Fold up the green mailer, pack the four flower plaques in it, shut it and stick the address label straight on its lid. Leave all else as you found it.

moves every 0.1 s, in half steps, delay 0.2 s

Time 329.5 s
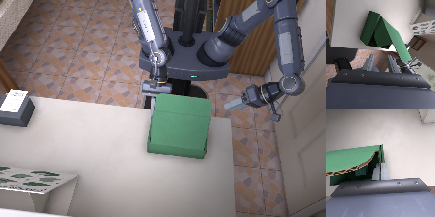C555 R506720396493584446401501514002e482618479 L575699393422561511440431460040e613627453

L489484494559480554500e519552444
L484484495553482550500e512544457
L472486497544484541500
L453492502530490527500
L447494508515496514500
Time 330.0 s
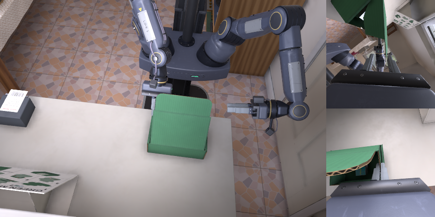C555 R506720396493584446401501514002e483618479 L572694390402511514482442420040e617638441

L465498506505498506500
hold
hold
L500498503
L492498501
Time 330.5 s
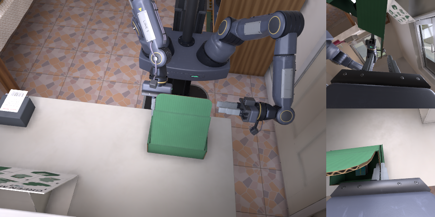C555 R506720396493584446401501514002e483618479 L564694390401500511491449414040e616639440

L472496501
L453496502498502499500
L446494502
L454496501500502500460
L476498502
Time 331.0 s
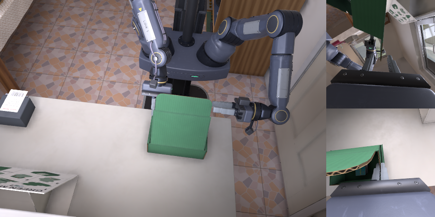C555 R506720396493584446401501514002e483618479 L556693390401501512489449415040e613638440

hold
hold
hold
hold
hold
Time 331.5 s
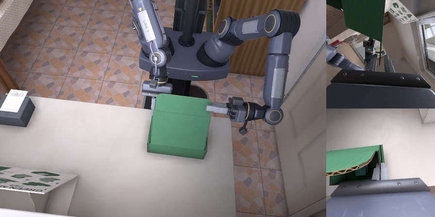C555 R506720396493584446401501514002e483618479 L553693390401500512489449415006e612638439

L499496502
R500498503498500499528
hold
hold
hold
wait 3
